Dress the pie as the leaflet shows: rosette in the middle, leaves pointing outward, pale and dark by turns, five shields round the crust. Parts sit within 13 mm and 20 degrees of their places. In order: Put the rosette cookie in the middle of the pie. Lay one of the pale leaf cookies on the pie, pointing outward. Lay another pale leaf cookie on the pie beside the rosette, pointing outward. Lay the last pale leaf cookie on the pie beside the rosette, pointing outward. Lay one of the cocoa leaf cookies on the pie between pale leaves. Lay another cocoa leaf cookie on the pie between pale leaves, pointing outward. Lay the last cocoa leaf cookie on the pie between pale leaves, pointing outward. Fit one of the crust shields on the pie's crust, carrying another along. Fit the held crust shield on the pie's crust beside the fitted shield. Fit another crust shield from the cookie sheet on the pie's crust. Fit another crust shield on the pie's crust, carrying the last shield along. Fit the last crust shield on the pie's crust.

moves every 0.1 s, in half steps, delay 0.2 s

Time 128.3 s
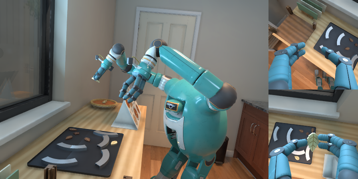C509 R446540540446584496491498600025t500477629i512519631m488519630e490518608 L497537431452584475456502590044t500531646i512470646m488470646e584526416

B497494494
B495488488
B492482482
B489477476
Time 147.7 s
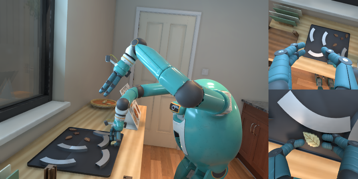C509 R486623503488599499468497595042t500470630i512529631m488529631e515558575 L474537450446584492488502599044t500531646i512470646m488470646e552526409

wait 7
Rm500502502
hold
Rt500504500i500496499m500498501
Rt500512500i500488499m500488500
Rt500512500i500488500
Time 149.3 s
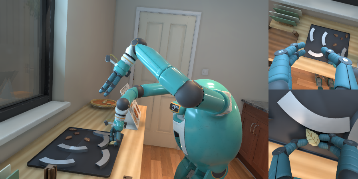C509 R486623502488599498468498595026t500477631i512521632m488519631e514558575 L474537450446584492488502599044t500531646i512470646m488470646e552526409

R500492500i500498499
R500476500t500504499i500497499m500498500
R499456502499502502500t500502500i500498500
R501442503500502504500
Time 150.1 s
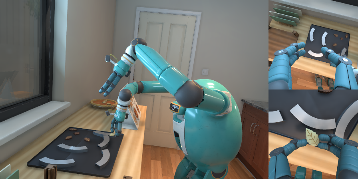C509 R486610503484599498470497595027t500476629i512521630m488519630e513551577 L474537450446584492488502599044t500531646i512470646m488470646e552526409

R493396521499506511500
R492398527499506511500
R490400535499506511500
R487402541497506510500
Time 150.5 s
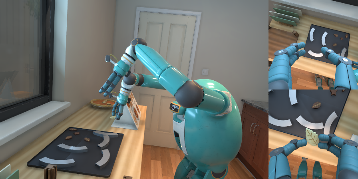C509 R485584507475597496475497597026t500476629i512521631m488519630e513538582 L474537450446584492488502599044t500531646i512470646m488470646e552526409

R482408549497506510500
R478412556499504511500
R475420566499504511500
R473428574499506511500
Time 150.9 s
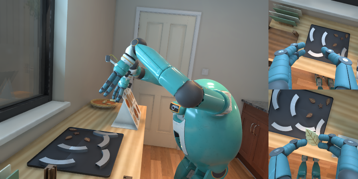C509 R481562517466594496479497598026t500476629i512521631m488519630e514526590 L474537450446584492488502599044t500531646i512470646m488470646e552526409

R471440582498506512500
R468450587498506512500
R467462594497506510500
R465470597497506510500
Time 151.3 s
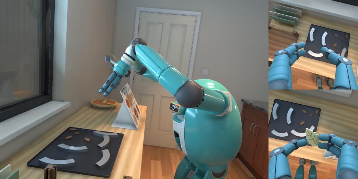C509 R475547534458591496483497599026t500476629i512521631m488519630e518519603 L474537450446584492488502599044t500531646i512470646m488470646e552526409

R464480599499506511500
R464488599499506511500
R464494594499504511500
R467496585499504511500
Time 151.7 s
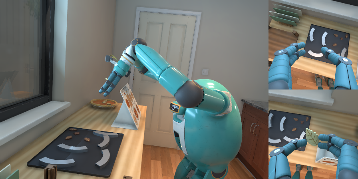C509 R467541556451587496488498599026t500476629i512521631m488519630e524519619 L474537450446584492488502599044t500531646i512470646m488470646e552526409

R480500553499504506500
R494500519
hold
hold
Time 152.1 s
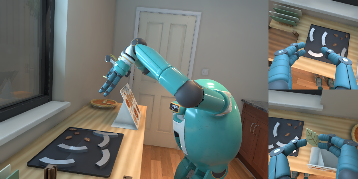C509 R461540571446584496491499600026t500476629i512521631m488519630e531521630 L474537450446584492488502599044t500531646i512470646m488470646e552526409

hold
hold
B500499500
B500496502
B500492505
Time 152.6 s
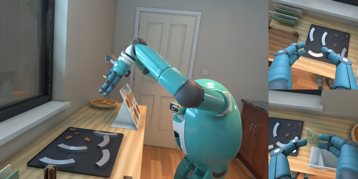C509 R461540571446584496491498600026t500476629i512521631m488519630e531521630 L474537450446584492488502599044t500531646i512470646m488470646e552526409

B499487507
B499483509
B499479511
B499475513
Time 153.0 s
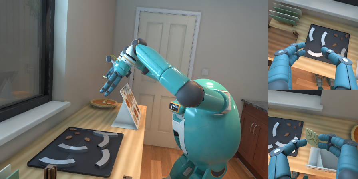C509 R460540573446584496489498599026t500476629i512521631m488519630e529521633 L475537452446584491486502599044t500531646i512470646m488470646e553526412

B499472515
B499469516
B498467517
B498465518
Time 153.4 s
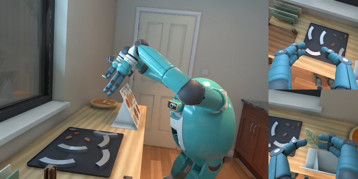C509 R457540578446584493485498599026t500476629i512521631m488519630e524521640 L477537457447584489482502598044t500531646i512470646m488470646e557526420

B499464519
B499463520
Rt500502500m500498499 B499463520
B499464519
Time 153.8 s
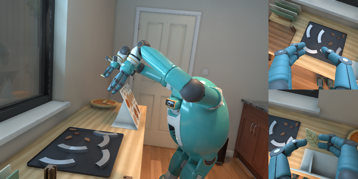C509 R454540585446584490480498598026t500476629i512521631m488519630e517521650 L480537466447584486476502597044t500531646i512470646m488470646e561526432

B499465518
B498466518
B498468517
B499471516
